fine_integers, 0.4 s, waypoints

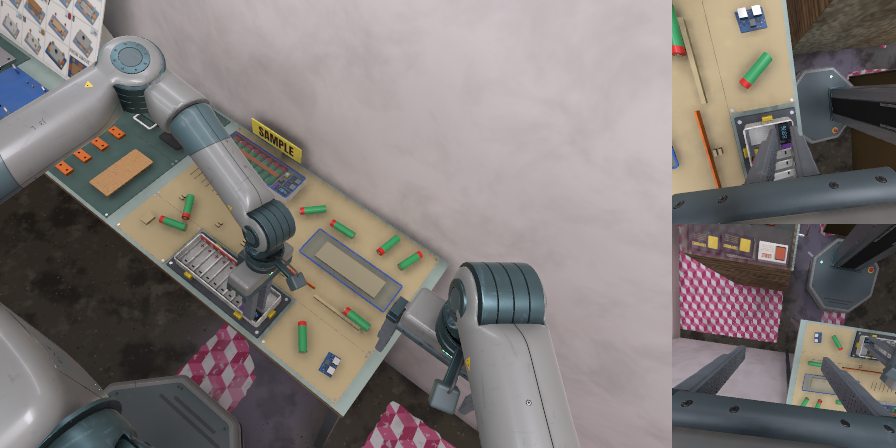R 420 -433 303, 0 0 -100, 0 100 0, 128. L 411 -105 44, -21 0 -98, -98 0 21, 22. Base. Camera 174 -385 949, 47 25 -84, 60 -80 9
41957,-43288,30268,-2,-31393,-31,12800,41071,-10496,4373,21098,-21143,-2260,2196,0,0,0

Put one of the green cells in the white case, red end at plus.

41944,-43292,30278,-2,-31396,-33,12800,48215,-8727,8198,23416,-19031,-1509,2196,-3,-6,1
